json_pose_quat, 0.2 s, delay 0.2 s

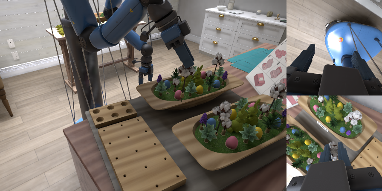R 619 -166 1091, 53 22 -82, 39 -92 0, 21. L 198 220 682, 0 0 -100, 0 -100 0, 94. Base. Camera 826 -700 1339, -47 68 -57, 81 59 2
{"right": {"position": [0.619, -0.166, 1.091], "rotation": [0.058, -0.935, -0.189, -0.293], "gripper": 0.021}, "left": {"position": [0.198, 0.220, 0.682], "rotation": [0.000, 1.000, 0.000, -0.001], "gripper": 0.094}, "base": [0.000, 0.000, 0.000]}

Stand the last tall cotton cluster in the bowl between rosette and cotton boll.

{"right": {"position": [0.548, -0.099, 1.088], "rotation": [0.078, -0.922, -0.244, -0.290], "gripper": 0.019}}
